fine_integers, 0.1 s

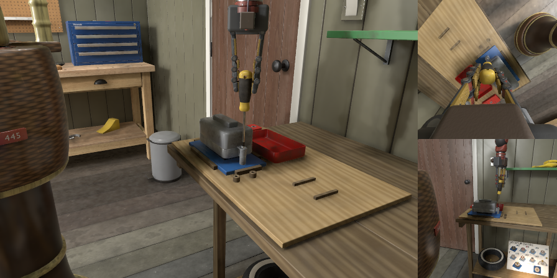R 517 448 248, 0 0 -100, -84 -54 0, 31. Base. Camera 956 -169 377, -63 69 -34, 74 67 0
51677,44795,24765,27546,-15049,-45,3063,0,0,0

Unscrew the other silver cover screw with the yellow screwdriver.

51799,44790,24371,30490,-7397,-53,2145,19,-12,0
